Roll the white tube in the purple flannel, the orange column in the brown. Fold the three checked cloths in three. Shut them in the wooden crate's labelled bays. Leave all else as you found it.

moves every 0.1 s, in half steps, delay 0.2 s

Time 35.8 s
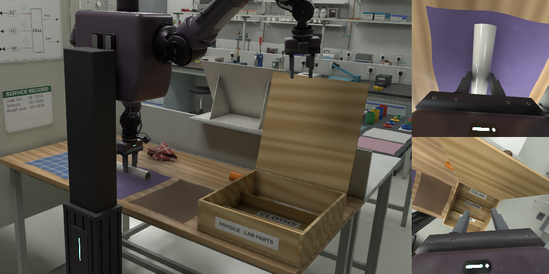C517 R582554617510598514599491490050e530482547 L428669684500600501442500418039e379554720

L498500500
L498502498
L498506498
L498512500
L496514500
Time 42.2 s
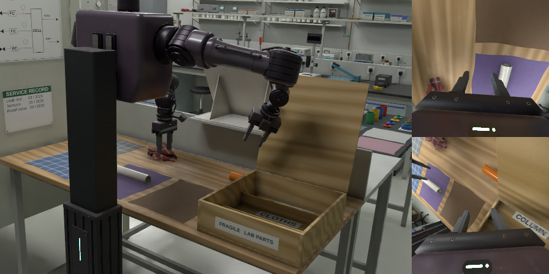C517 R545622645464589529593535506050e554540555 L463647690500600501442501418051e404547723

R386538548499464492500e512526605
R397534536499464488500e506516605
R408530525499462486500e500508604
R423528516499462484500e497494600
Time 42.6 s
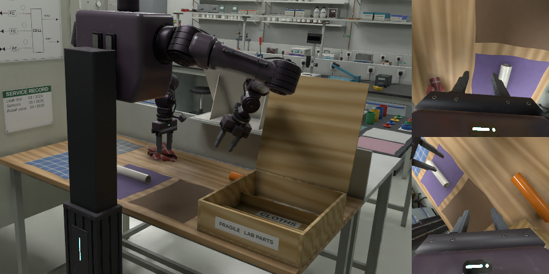C517 R519633659459590517589534530050e559549577 L463647690500600500442501418051e405547723

R439526509500464480500e491486598
R454524505500468478500e487482589
R466522499500470478500e482480585
R480520497500472478500e480476575
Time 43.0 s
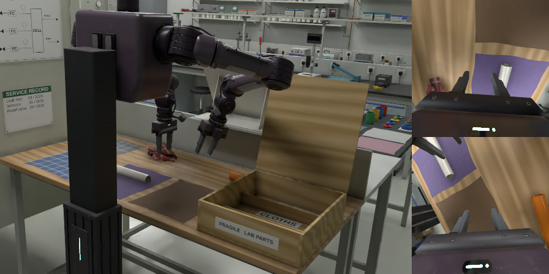C517 R502640664468595506580524555050e558548599 L463647690500600500442501418051e405547723

R492516497502474478500e479476565
R500514496502476478500e480476557
R504512494501480480500e480476549
R506508496501484484500e481478541
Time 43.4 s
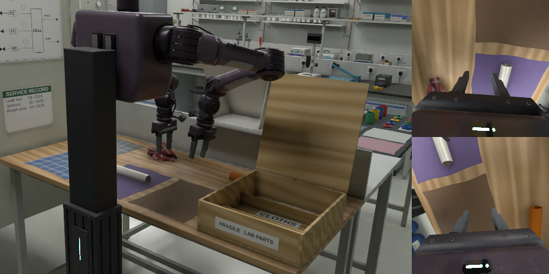C517 R498644664484599500569511571050e554543615 L463647690500600500442501418051e405547723

R508506499501486488500e484484531
R508504499501490490500e488490521
R504502498500494494500e493492514
R502500498500498496500
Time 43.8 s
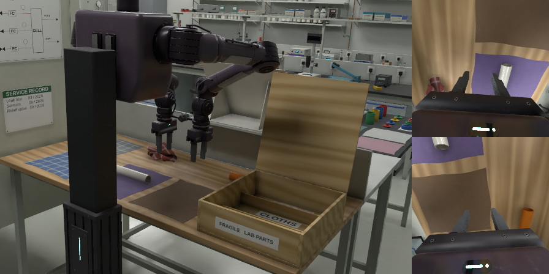C517 R499647664497600500560502580050e550538624 L463647690500600500442501418051e405547723

R500498498
hold
hold
hold
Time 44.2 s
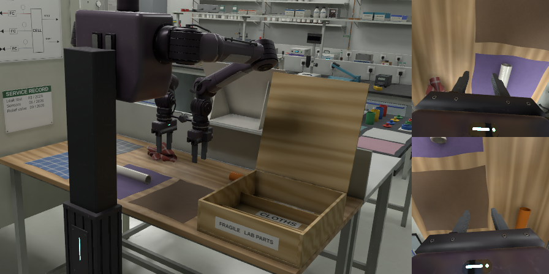C517 R500647664500600500558500582050e549537626 L463647690500600500442501418051e405547723

hold
hold
R500500498
R502500498
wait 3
B500503500
B500512500
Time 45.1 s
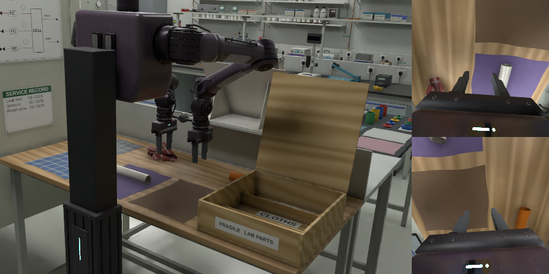C517 R501647664500600500558500582050e549537626 L463647690500600500442501418051e405547723

B499524500
B499536500
B499546500
L490500503 B499552501
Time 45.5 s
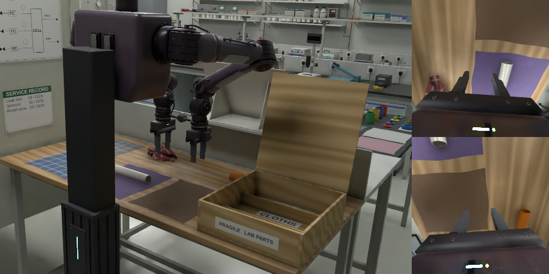C517 R498647666500600500558500581050e545537629 L460647692500600501442500418051e400547726

B499554501
B499553500
B499548499
B499541500
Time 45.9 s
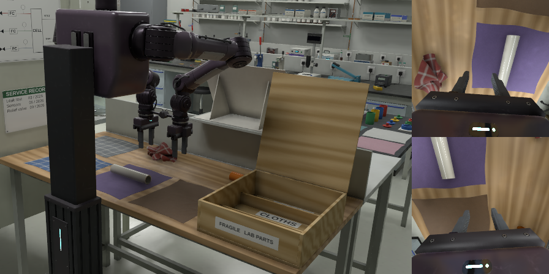C517 R477647679500600500558500582050e527537641 L440647705501600500443501418051e382547738

B499531501
B499519500
hold
hold
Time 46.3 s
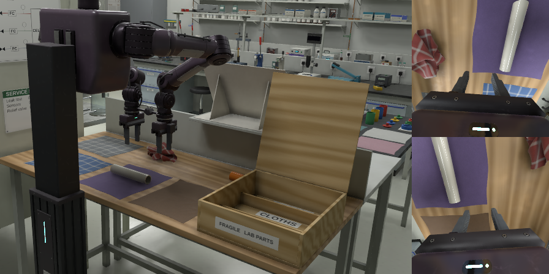C517 R462647690500600500558500582050e511537651 L424647716501600500442501418051e367547748

hold
hold
hold
hold
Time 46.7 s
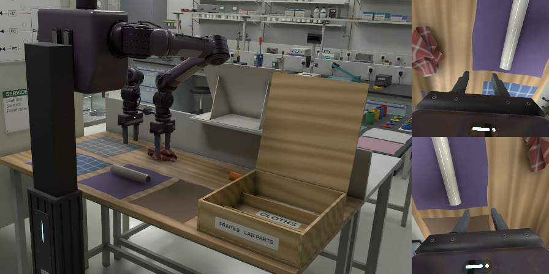C517 R462647690500600500558500582050e510537652 L424647716500600501442501418051e366547749

hold
hold
hold
L502500496500500500497
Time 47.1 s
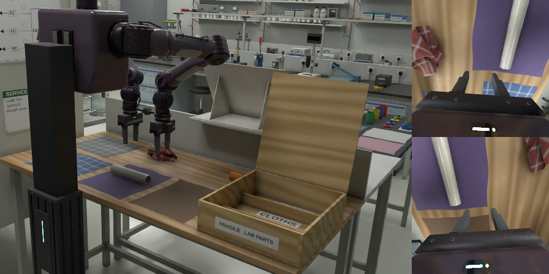C517 R461647690500600500558500582050e510537652 L423647716500600500443501418051e365547749

R498506498 L500506496
R496514500 L500514496
R492528501 L502528496
R490542503500500500497 L506540496
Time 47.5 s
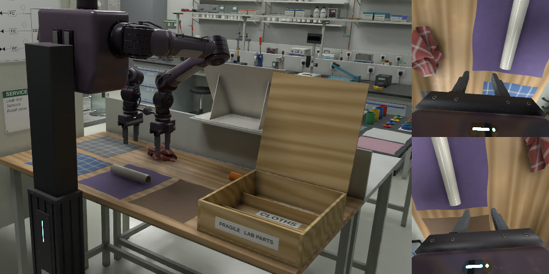C517 R461648690500600500558500582050e510538652 L424648716500600500442500418051e365548749

R490554505 L511554493
R488564505 L513564491500500500496
R488568503 L513568491
R488566505502500500497e475538516 L511566493
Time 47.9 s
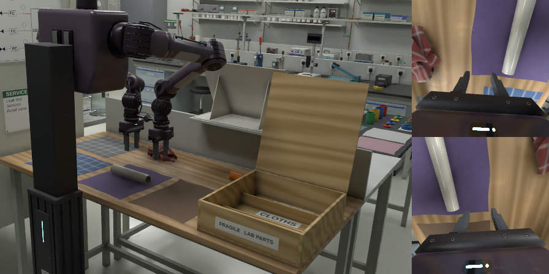C517 R459657691500600499558500582050e507544655 L425657715500600500442500418048e368553747

R490552505 L509552493
R492540501 L504538494e519516487
R496526500 L502526498
R498516498 L500518498500502500500
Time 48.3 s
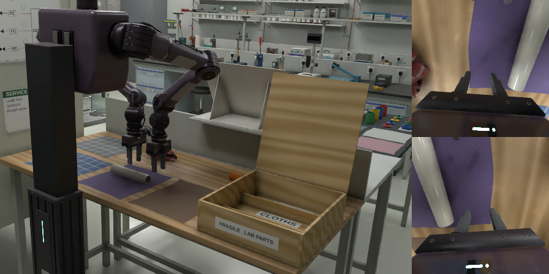C517 R457671693500600500558500582044e502553658 L428671714500600500442500418044e373561743

R500512498 L498512498
R500510498 L500508498
R498506498 L500506498
R498504498 L498504498
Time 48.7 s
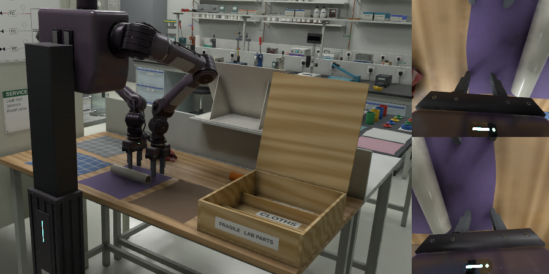C517 R457676693500600500558500582044e500556659 L428676714500600500442500419044e375563741

hold
L498500498500500500497
L498500500500500500509
hold
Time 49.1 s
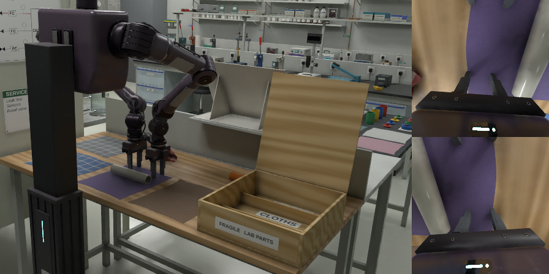C517 R457677693500600500558499582044e499556659 L428677713500600500442500419045e375563741

hold
hold
hold
hold
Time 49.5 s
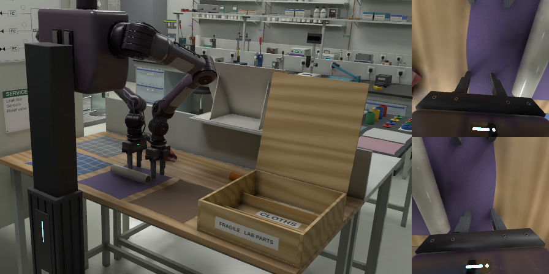C517 R457677693500600500558500582044e499556659 L428677713500600500442500419043e375563741

R498502498500500500493 L498500498500500500493
R498502496
R496502494500500500492 L496502496500500500492
R496502494500500500492 L496502494
R497502492 L495500492
R497502492498500500492 L495500492500500500492
R497502492 L494502494
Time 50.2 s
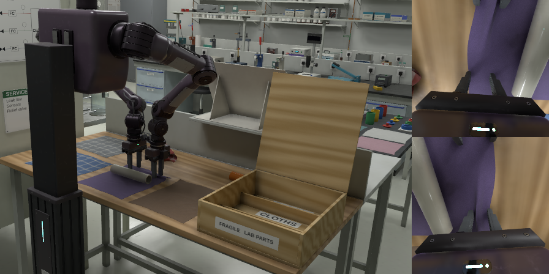C517 R456677692500600501558499582031e499556658 L428677713500600500442500419036e375563741

R496502494500500500495 L496502494500500500492
R495502492 L494500494
R495502490500500502495 L494500494500500500492
L496502494
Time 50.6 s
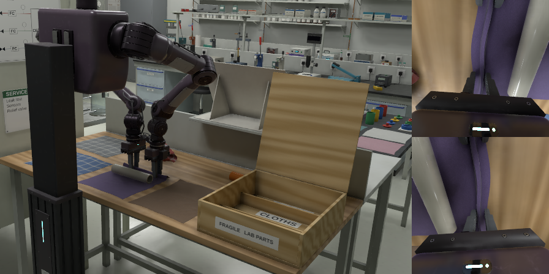C517 R456677692500600500558499582018e499557658 L427677712500600500442500419020e374563741

R497502492498500500496 L496502494500500500497
R495502492 L494500494
R495502492500500500497 L494502494500500500497
R495502492 L496502494
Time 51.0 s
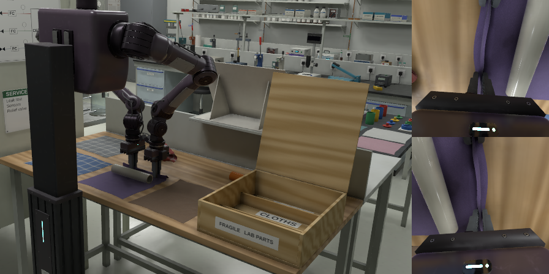C517 R455677691500600500558500582009e500557658 L427677711500600500442501419009e374564741

R497502490500500500497 L494500494500500502497
R497502490 L494502494
R497502492 L496502494
R497502492
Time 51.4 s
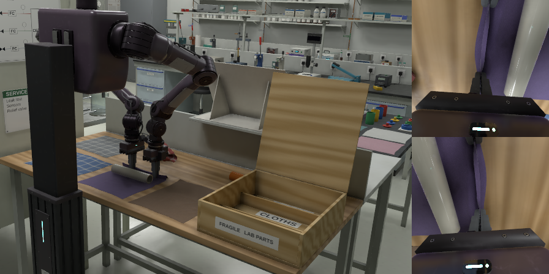C517 R454677690500600501558499582002e500557658 L426677710500600500442500419002e374564741

L496502496
hold
hold
hold
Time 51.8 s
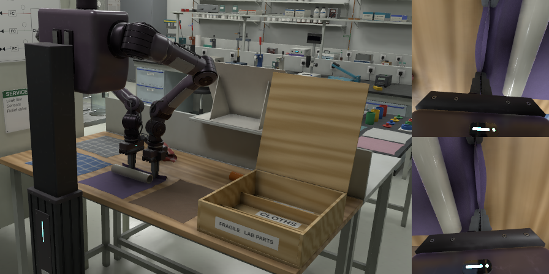C517 R454677689500600501558499582002e500557657 L426677710500600500442500419002e374564741

R498500494 L496498498
R496496494 L496494496
R498488494 L498486496
R498478496 L496480496
R496474494 L494474494
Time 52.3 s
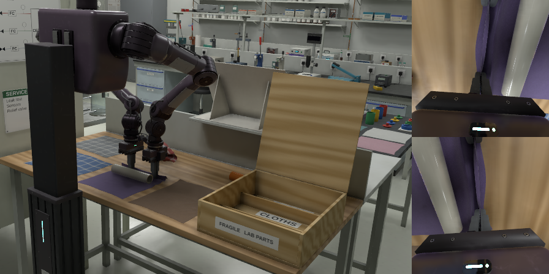C517 R454677689500600501558500582002e500557657 L425676709500600500442500419002e373564741

R495472492e506482502 L493472491500500498500
R493472489502500496500e506482502 L493472489504500496500
R491474487506500494500e506486500 L491474489506500496500
R491474487508500495500 L489476485506500496500
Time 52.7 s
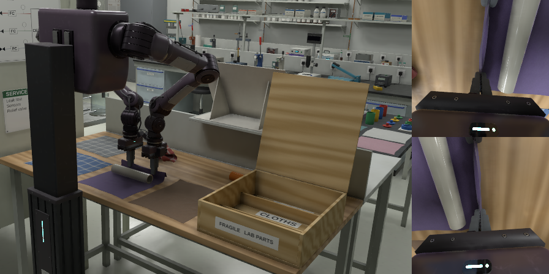C517 R453671688500600501558500582002e502554657 L425671708500600500442500419002e372562743

R491476485506500494500 L489476483508500495500
R489480481508500495500 L489478483511500493500
R487482481511500493500 L487482481511500493500
R485484481513500491500 L485486481513500493500
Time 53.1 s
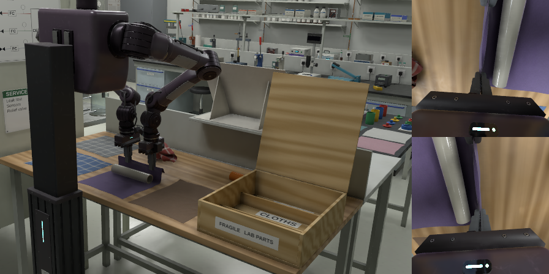C517 R451666685504600506558493581002e503551657 L423666705504600506442507419002e370560744

R484488479513500489500 L483488481515500491500e504502498
R484492477515500489500 L484490479515500489500e506504496
R486494477517500487500 L486494479517500487500
R486498479517500487500e486534497 L486498479519500487500
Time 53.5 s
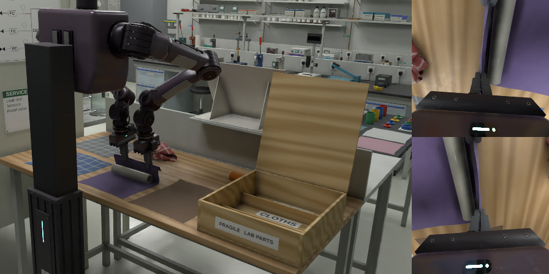C517 R448662681510598515557482580002e503552657 L420662701510598515443518420002e370561744

R487500481517500487500e487544487 L486500479519500487500
R487504481519500487500e483544489 L487502481519500487500
R487506481519500487500e474542496 L487506481519500487500
R489508483519500485500 L489508483517500487500
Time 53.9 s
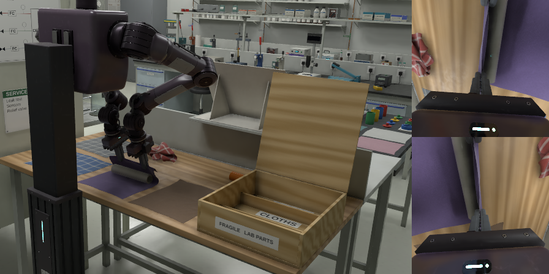C517 R445662677519594527554467577002e500559656 L417662697520594528445534423002e371565741

R491508487519500485500 L489508487517500487500
R491510487519500487500 L491510487519500487500
R491510487519500487500 L491512487519500487500
R493510487517500489500 L493510489517500489500
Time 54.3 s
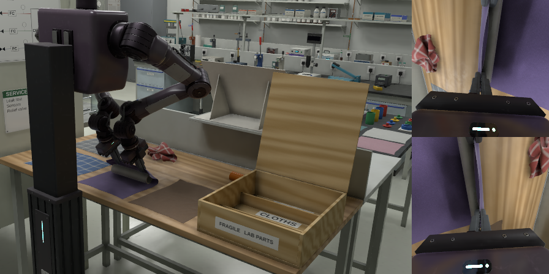C517 R443664673528587540550451571002e494570654 L414663694528587540449549429002e373571737

R493508489513500491500 L495508490515500491500
R494506494509500493500 L495506492511500493500
R496504494506500494500 L496504496
L498500498502500498500
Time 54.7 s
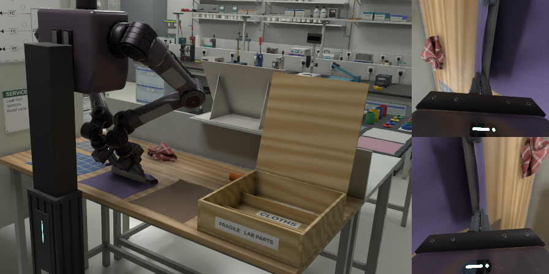C517 R441666671535579550546439564002e490578650 L413666691535579551454562436002e376577732

hold
L498500498
hold
hold
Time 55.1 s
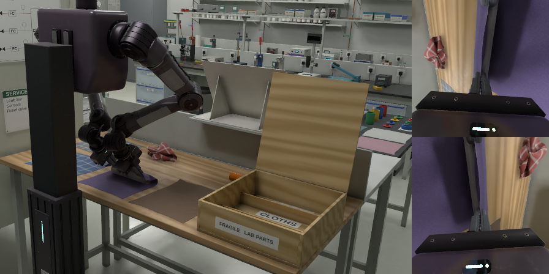C517 R441667671537577553544436563002e488580649 L413666691537577553455564438002e377578730

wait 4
R498498498500502500510 L500498498500500500510
R498498498500502500504 L500498498500500500504
R498498498500500500508 L498498498500500500508
hold
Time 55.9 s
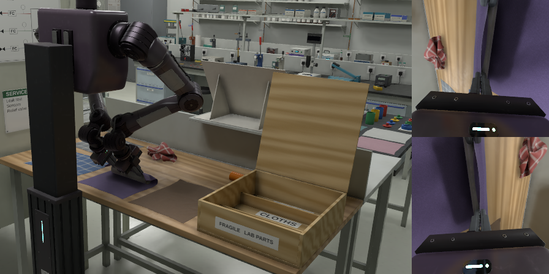C517 R441667671537577552545436562002e488580649 L413666691537577552455564438002e377578730

R496496498500500500508 L498496496500500500508
R496494496 L496494496
R496494494498500504521 L496494496496500502518
R494492494494500506500 L496494494492500505500
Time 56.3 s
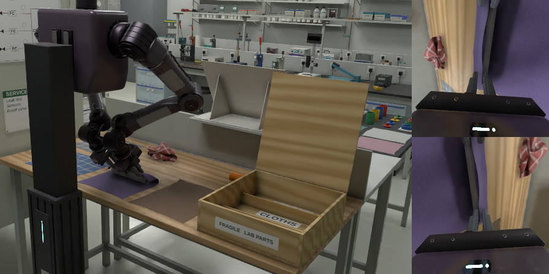C517 R441666671537577552545436563016e489580648 L412666691537577552455564438019e376578730

R496492496489500507510 L496492494489500507510
R496492494487500507500e512492503 L496492494489500507500
R496490496487500507508e512488507 L496490496489500507507
R498490496485500509500e515478513 L496490498487500509500
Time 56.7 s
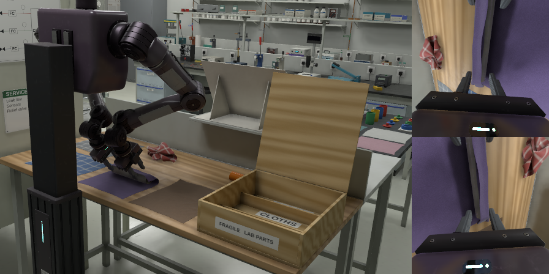C517 R440665670533581547547442566040e491579647 L412665690534582547453558434040e374577732

R500492500483500513504e518462525 L500492498483500513505
R502494504481500513500e522452534 L502492502481500515500
R502492504479500514505 L502492504479500514505
R502492504479500514500 L504492504479500514500
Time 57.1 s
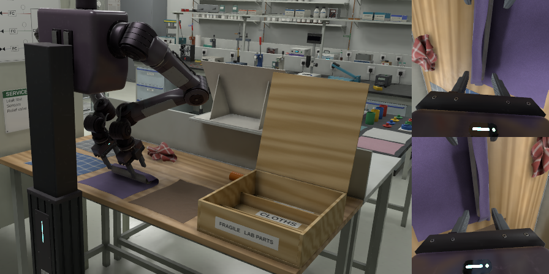C517 R440663669526589537552454572052e494574650 L412663689526589537448546428052e368575735

R504492504481500515504 L506492502481500515503e491484513
R502492502483500513500 L504494502483498513500e497484512
R502494502487500511500 L502494502485498509500
R500496500491500507500 L500496500492500505500
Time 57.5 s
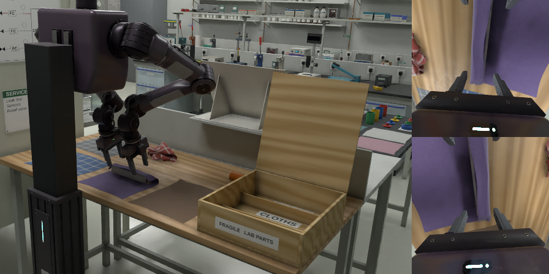C517 R441662671516596523556472578061e499564653 L413661691516596523444528422060e364572738

R500496500494500504500 L500498500496500504500
hold
hold
R498500498
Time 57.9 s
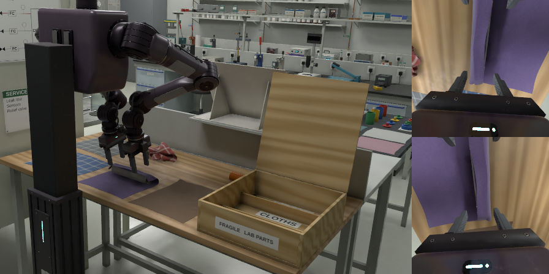C517 R441661671512598517557480580061e502561652 L413661691512598517443521420060e363570739

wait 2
R500500500498500502500 L500500500498500502500
R500502500494500504500 L502502500494500504500
R502504502489500507500 L504504502489500507500
R504506504485500511503 L504506504483500511503
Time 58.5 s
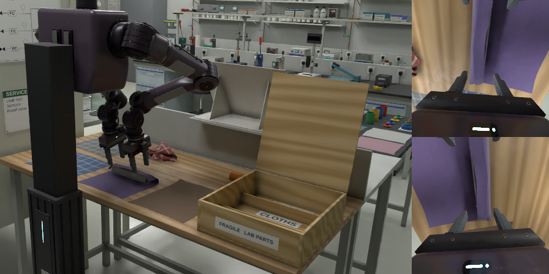C517 R441661671511598516557480580061e502561652 L413661691511598516443520420060e363570739

R508510507479500514500 L505508508479500514500
R505510508475500518500 L505510508477500518500
R505508508475500518500e504488504 L505508508475500518500
R507508509475500518500 L505508508475500518500
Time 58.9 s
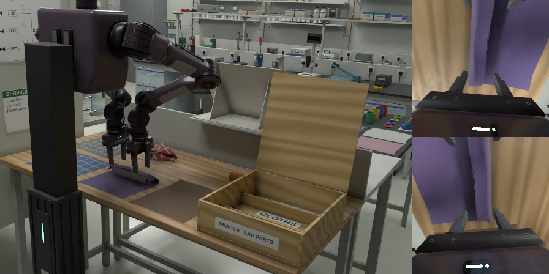C517 R442663673503600504558494581061e504559651 L414663693503600505442506418060e363568741

R505508508475500518500 L505508508475500518500
R504508506475500518500 L506508506475500518500
R502508502475500518500 L504508502475500518500
R500508500475500518497 L500508500473500518500e535500493
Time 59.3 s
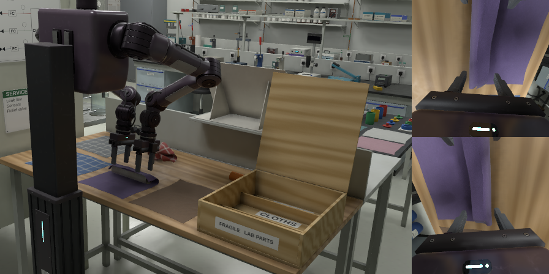C517 R444665675489598485557519580064e504558651 L415665695489598485443481420063e365568740

R500508498475500518500 L498508500475500518497e543494493
R500508500475500518500 L498506500475500518500e551492490
R500506498475500518500 L498506498475500518500e555494486
R498506496475500516500 L498506498477500516500e557496482
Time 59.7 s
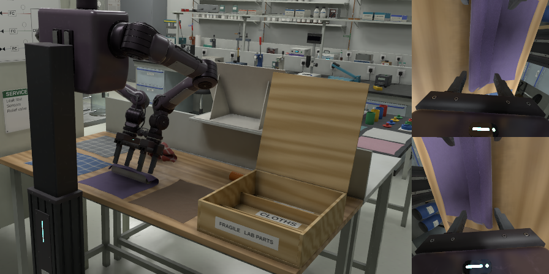C517 R444667676476591466552542574064e501560655 L416667696475591466448458426063e373568739

R496510494483500511497 L496510494483500511500
R493512491492500505496 L497512492492500505497e529500486
R493512491 L493512491e521498492
R494508494 L494508496e512496495
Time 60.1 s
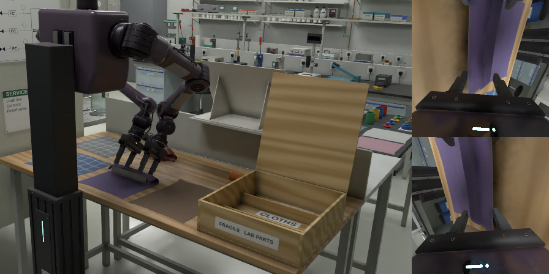C517 R444669675465580451546560565058e494564660 L416669696465580451454440435060e383567736

R498504496500500500500
L498500498
hold
R500498498500500500497 L498498498500500500497
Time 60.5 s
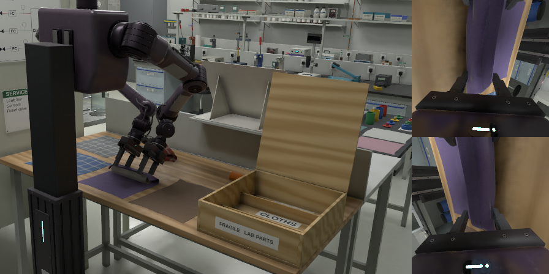C517 R443671674464579450545562564057e492565660 L415671694464579450454439436057e385567735

hold
hold
hold
R498500498500500500497
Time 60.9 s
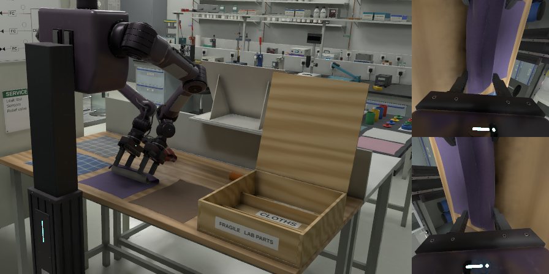C517 R444671674464579450545562564057e492565660 L415671694464579450454438436057e385567735

L498500498500500500497
hold
hold
hold
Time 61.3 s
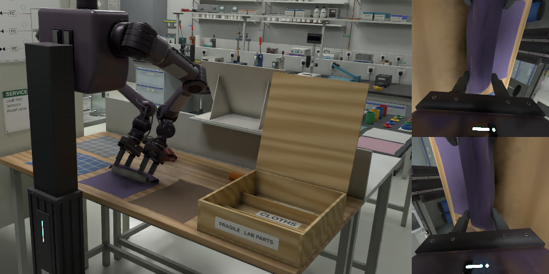C517 R444671674464578449545562564051e491565661 L415671694464579450454438436051e385567735

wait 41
R498498498502500500497 L498498498500500500497
R500498498 L500500500
R502500500
L500500500
R500502500498500500497 L500500502500500500497
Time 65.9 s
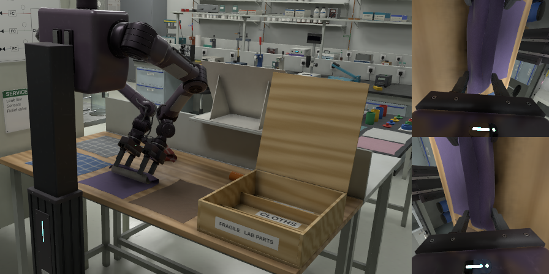C517 R444671674464579450545561565049e492565660 L415671695464579450454438436051e385567734

L498500500
R498498498500500498497 L498500498500500500497
hold
R498498498502500500497 L498498498502500500497
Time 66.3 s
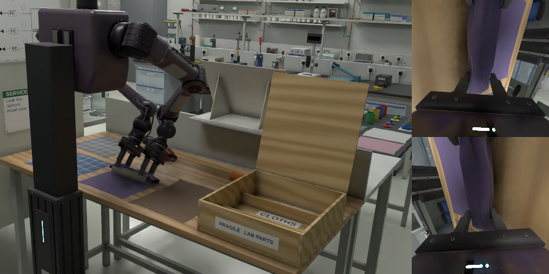C517 R444672675464578449545562564042e491565661 L415671695464579450454438436042e385567734

R498500498
R500500498500500500497 L500500500500500500497
hold
R498500498500500500497 L498500500500500500497
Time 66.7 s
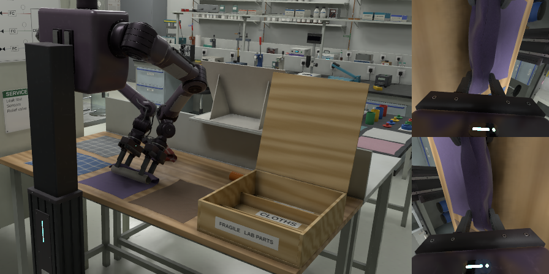C517 R444671675464579450546561564039e492565660 L416671695464579450454439436039e385567734

hold
L498500498
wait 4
R498500498502500498500 L498500498504500496500
R498500496506500496500 L498500498506500494500
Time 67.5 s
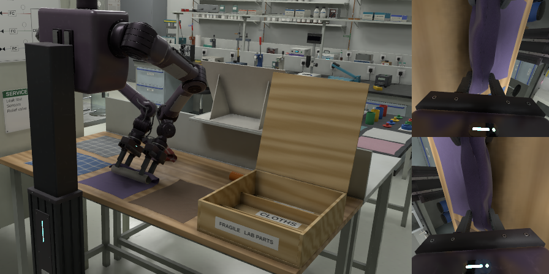C517 R444671675464579450546562564039e491565661 L416671695464579450454438436038e386567734

R498500496513500491500 L496500498511500493500
R498500496517500487500 L496500496517500489500
R498502496521500486500 L496500496523500484500
R498502496525498482500 L496500498525500482500
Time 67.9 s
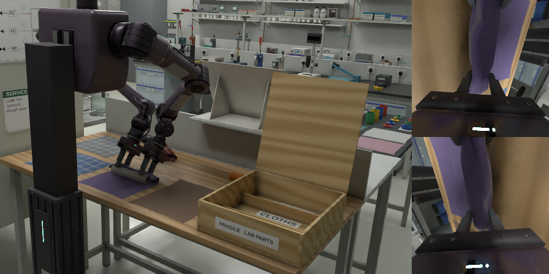C517 R444671675468583455548555568039e494564659 L415671695467583455452444432038e383566736

R498502496527500482500 L498502498525500482497
R500502498527500482500 L498502500525500482500
R500502498525500482500 L500502500527500482500
R500502498525500482497e511492493 L498502500527500482500
